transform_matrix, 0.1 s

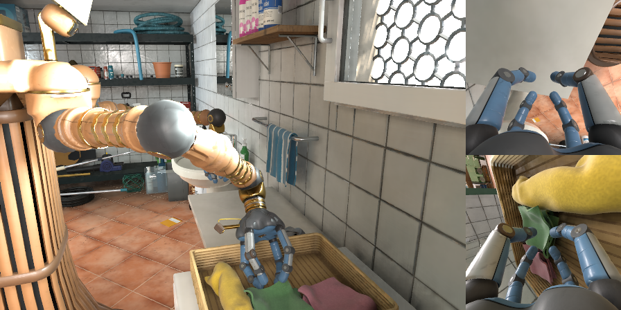R 556 -579 106, -8 -74 -67, 75 39 -53, 44, tips 0 -32 179, 32 0 179, 0 32 179, -32 0 179. L 635 199 117, 0 0 -100, -59 -81 0, 48, tips 0 34 179, 34 0 179, 0 -34 179, -34 0 179. Base. Camera 252 -1242 611, 29 92 -25, 95 -30 -1
right matrix: -0.651 0.755 -0.081 0.556 0.547 0.393 -0.739 -0.579 -0.526 -0.525 -0.669 0.106; gripper: 0.044; thumb: 0.000 -0.032 0.179; index: 0.032 0.000 0.179; middle: 0.000 0.032 0.179; ring: -0.032 0.000 0.179
left matrix: 0.805 -0.593 -0.001 0.635 -0.593 -0.805 0.001 0.199 -0.002 0.000 -1.000 0.117; gripper: 0.048; thumb: 0.000 0.034 0.179; index: 0.034 0.000 0.179; middle: 0.000 -0.034 0.179; ring: -0.034 0.000 0.179
base: 0.000 0.000 0.000

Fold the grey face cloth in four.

right matrix: -0.653 0.753 -0.079 0.557 0.555 0.406 -0.726 -0.563 -0.515 -0.518 -0.683 0.116; middle: -0.001 0.031 0.179
left matrix: 0.806 -0.593 -0.001 0.635 -0.593 -0.806 -0.001 0.200 0.000 0.001 -1.000 0.117; thumb: 0.000 0.033 0.179
